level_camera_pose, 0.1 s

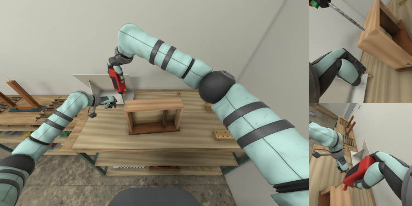R -167 250 419, -8 100 -3, -77 -4 64, 36, tips 4 15 103, 18 62 105, 5 64 106. L -244 465 466, 9 95 29, -74 26 -62, 0, tips 18 -37 68, 15 -40 105, 5 -37 63. Base. Head 0 42. Camera 684, 0 68 73, 100 0 0
R458563355492600497423496564036t500500500i500500500m500500500 L439616366509595529426526438000t500500500i500500500m500500500 B500500500 E500500

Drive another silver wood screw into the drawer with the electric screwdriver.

R458563355492600497423496564021t505523495i499488497m499488496
